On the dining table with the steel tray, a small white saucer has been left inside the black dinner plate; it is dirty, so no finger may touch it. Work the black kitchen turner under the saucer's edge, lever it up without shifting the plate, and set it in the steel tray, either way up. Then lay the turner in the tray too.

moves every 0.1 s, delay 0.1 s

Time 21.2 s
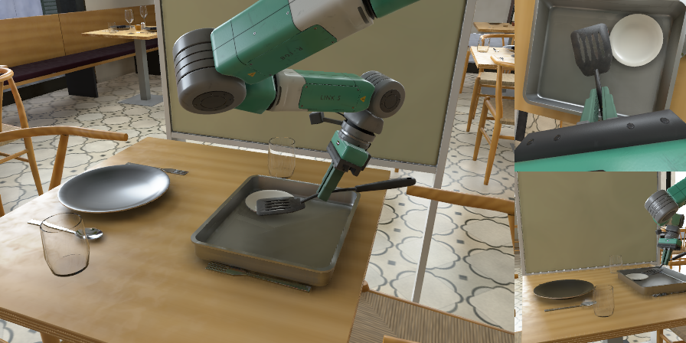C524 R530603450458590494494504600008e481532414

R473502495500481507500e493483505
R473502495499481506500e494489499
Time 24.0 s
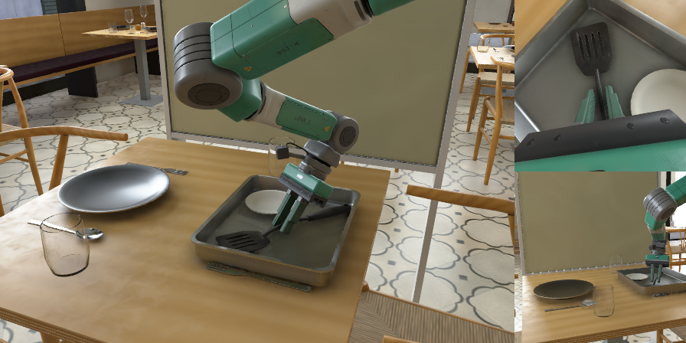C524 R511620446452582471448500586020e480530415

R500461501502500498500
R501455502503500495500
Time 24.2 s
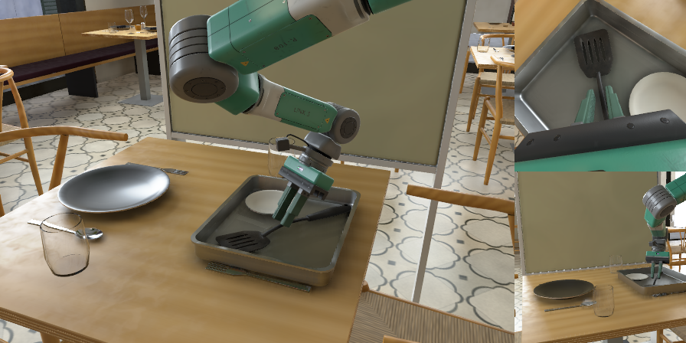C524 R511613446452583471448500586020e479527415

R501454500504500492540
R501452500505500490500e482471477
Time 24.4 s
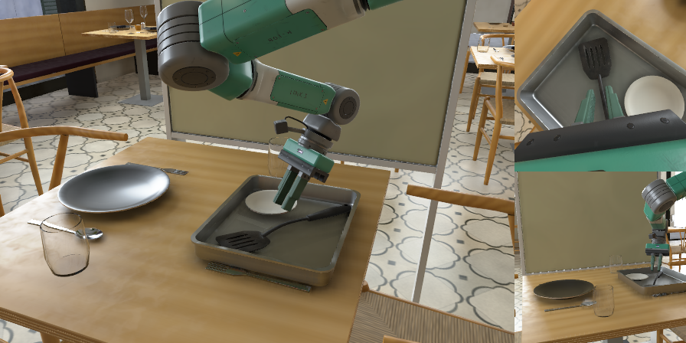C524 R511604446455586474448500586022e475522412

R501461501505500492500e485470484
R501479501e492481494
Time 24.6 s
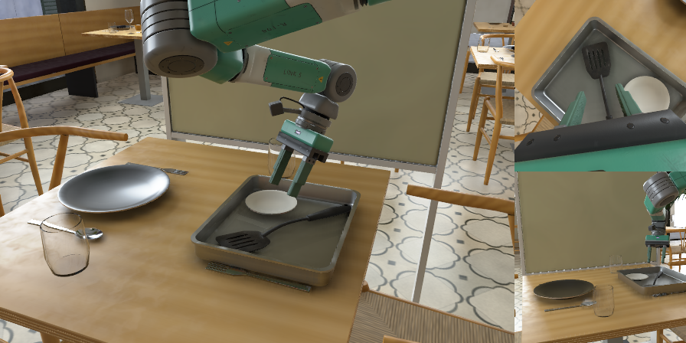C524 R511594446462589477448500586060e472517408

hold
hold
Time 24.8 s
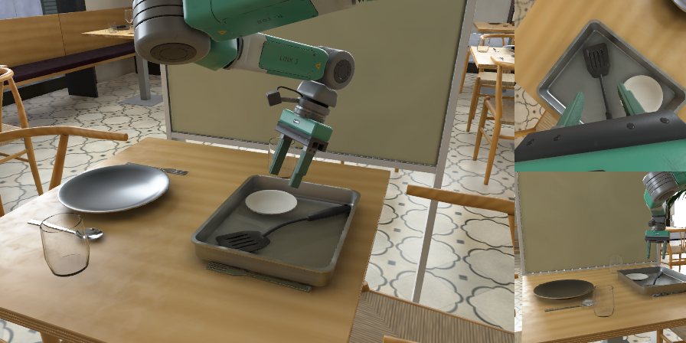C524 R512591446463591479449499586060e470512406

hold
hold
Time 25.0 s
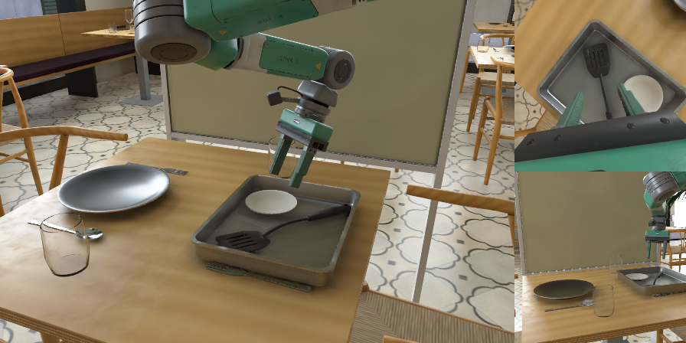C524 R511592446463590478448499586060e470512406

hold
hold
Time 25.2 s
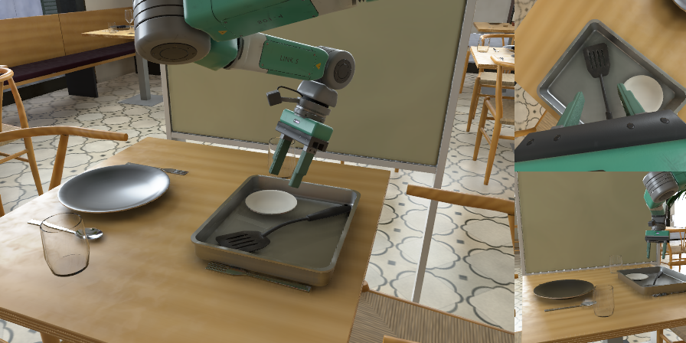C524 R511592446463590478448500586060e470512406

hold
hold
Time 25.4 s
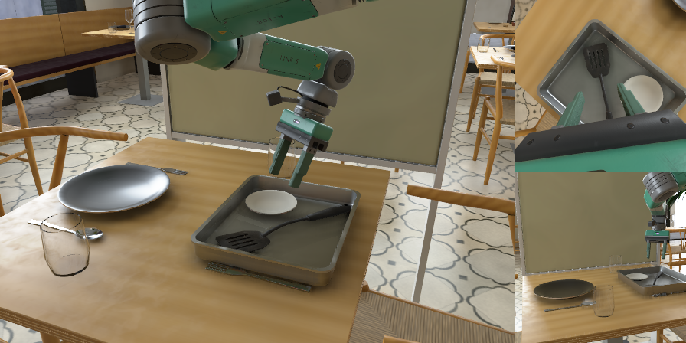C524 R511592446463590478448500586060e470512406

hold
hold
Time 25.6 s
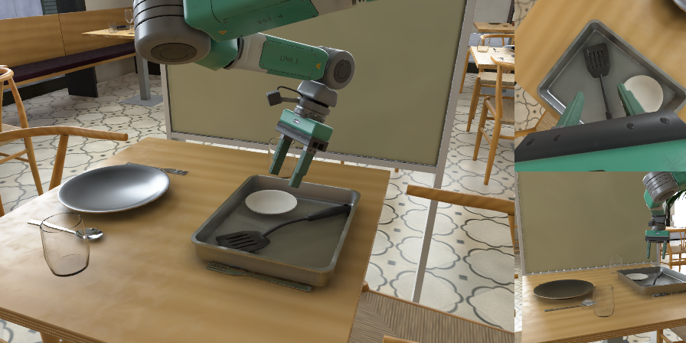C524 R511592446463590478448500586060e470512406

done
